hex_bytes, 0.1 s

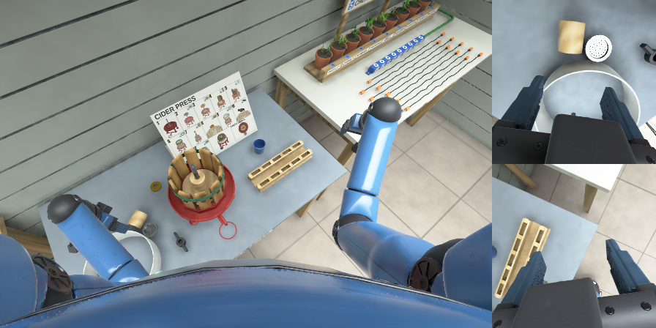R 383 682 492, 13 93 35, 94 0 -33, 80. L -446 809 212, 4 100 9, 92 0 -39, 76. Base. Camera 983, 0 88 48, 100 0 0

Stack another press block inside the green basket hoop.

7D280086F8008008002557F2800879800800800322800800800
